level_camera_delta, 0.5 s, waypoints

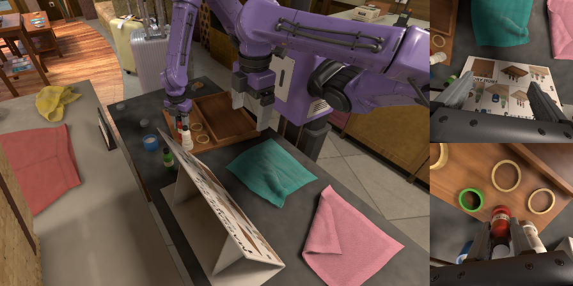R -148 596 745, 0 100 0, 91 0 -42, 32. L 77 350 481, 0 100 0, 49 0 -87, 94. Base. Camera 673, -2 68 73, 100 2 0

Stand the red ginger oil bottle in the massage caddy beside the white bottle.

R500500500500500500517 L499500500 B500500500
